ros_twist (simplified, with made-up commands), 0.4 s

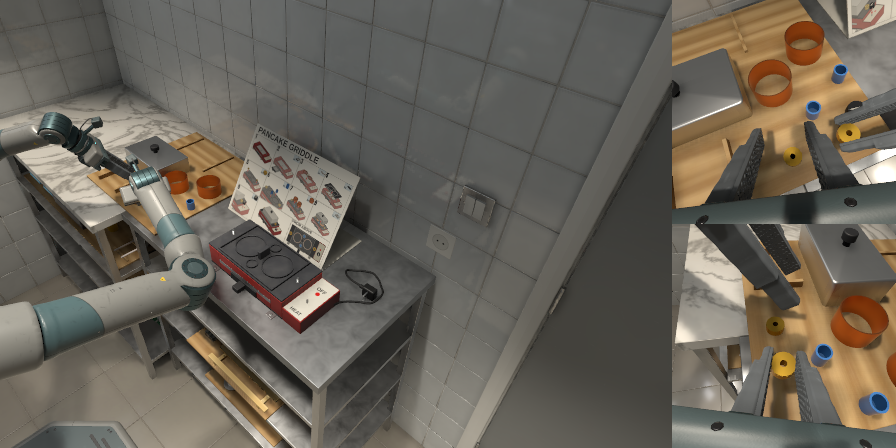R 625 255 72, 20 68 -71, 96 -28 0, 27. L 640 342 115, 59 -15 -79, -24 -97 0, 51. Base. Camera 170 -940 981, 58 50 -65, 69 -72 5

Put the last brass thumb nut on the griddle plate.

right_twist: {linear: {x: -0.027, y: -0.207, z: 0.104}, angular: {x: -0.01, y: -0.01, z: -0.42}}
right_gripper: {position: 0.021}
left_twist: {linear: {x: -0.031, y: -0.005, z: -0.049}, angular: {x: -0.01, y: -0.01, z: 0.00}}
left_gripper: {position: 0.051}
cmd_vel: {linear: {x: 0.000, y: 0.000}, angular: {z: 0.000}}
